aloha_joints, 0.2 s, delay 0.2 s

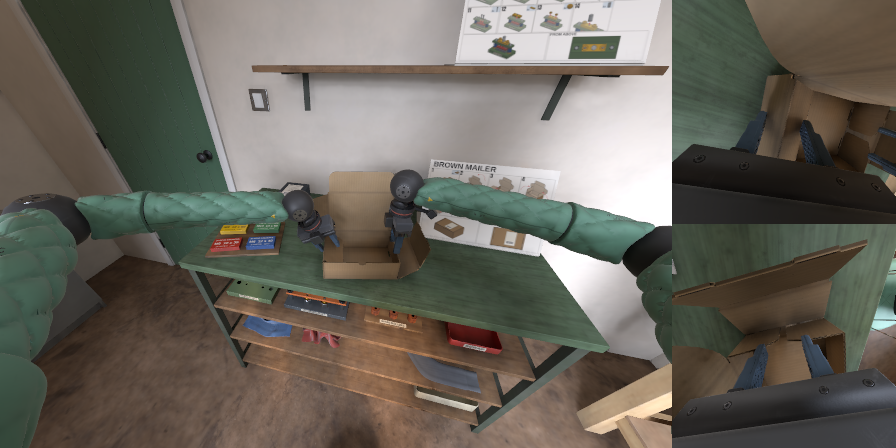R joints 81 46 -83 112 -96 93 -25, 717 -162 85, 0 0 -100, -100 -2 0, 48. L joints 86 44 -96 116 -104 58 -101, 728 55 59, 24 -38 -89, 3 -92 40, 48. Torso joints 648. Base. Head 3 35. Camera 150 5 564, 81 4 -58, 5 -100 0
[1.506, 0.775, -1.667, 2.027, -1.822, 1.012, -1.755, 0.43, 1.408, 0.796, -1.444, 1.959, -1.683, 1.620, -0.443, 0.44, 0.648, 0.000, 0.000, 0.000, 0.046, 0.612]

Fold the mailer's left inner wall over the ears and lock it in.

[1.579, 0.660, -1.797, 2.098, -2.198, 1.302, -1.527, 0.25, 1.404, 0.796, -1.447, 1.957, -1.686, 1.616, -0.444, 0.44, 0.647, 0.000, 0.000, 0.000, 0.043, 0.612]
